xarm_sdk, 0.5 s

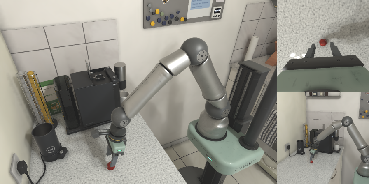R 601 -1 960, 28 0 -96, 1 -100 0, 51. Camera 675 500 1629, -32 -77 -55, -92 39 -1
arm.set_servo_cartesian([600.7, -0.5, 960.2, 179.9, -16.0, 0.3])
arm.set_gripper_position(394)

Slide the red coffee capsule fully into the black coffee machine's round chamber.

arm.set_servo_cartesian([601.8, -0.4, 944.1, 179.9, -16.0, 0.3])
arm.set_gripper_position(304)
